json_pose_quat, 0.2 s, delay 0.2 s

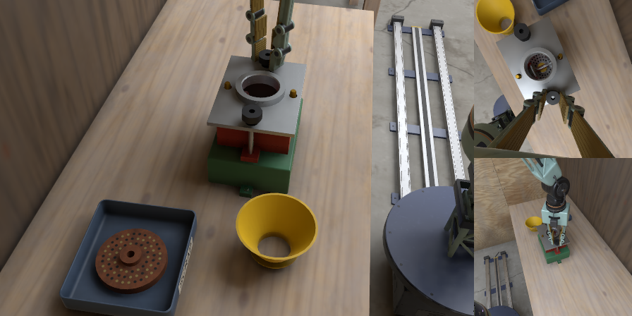R 639 188 1007, 0 0 -100, 84 -54 0, 34. Camera 543 1009 1555, 13 -69 -72, -98 -19 1
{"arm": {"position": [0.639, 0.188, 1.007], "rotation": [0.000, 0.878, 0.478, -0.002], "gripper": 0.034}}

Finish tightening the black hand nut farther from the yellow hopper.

{"arm": {"position": [0.639, 0.188, 1.008], "rotation": [0.000, 0.885, 0.465, -0.002], "gripper": 0.047}}
